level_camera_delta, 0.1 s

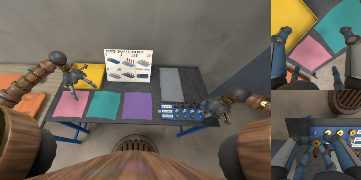R 522 740 251, 0 100 0, -68 0 73, 23, tips 0 -21 178, 24 -1 178, 1 22 178, -21 0 178. L -424 680 441, 0 100 0, 100 0 -3, 195, tips 0 110 179, 110 0 179, 0 -110 179, -110 0 179. Base. Camera 848, 0 86 51, 100 0 0

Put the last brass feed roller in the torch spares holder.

R503520493500500500486t500509495i486500493m501486493r514499492 L500500500 B500500500
